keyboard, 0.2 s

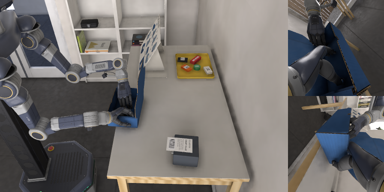R -119 936 883, 74 67 -5, 13 -6 99, 9, tips 16 38 123, 21 61 124, 4 62 124, -12 61 121, -27 63 109. L -145 953 1044, 22 98 -3, 6 2 100, 96, tips 15 12 122, 21 -102 125, 4 -107 125, -13 -107 122, -28 -104 102. Base. Camera 1768, -3 65 76, 100 5 0

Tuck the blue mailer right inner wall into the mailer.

R> d1 f5 k2 q1 x8 index -1 -1 -1 middle 0 -2 0 L> x9
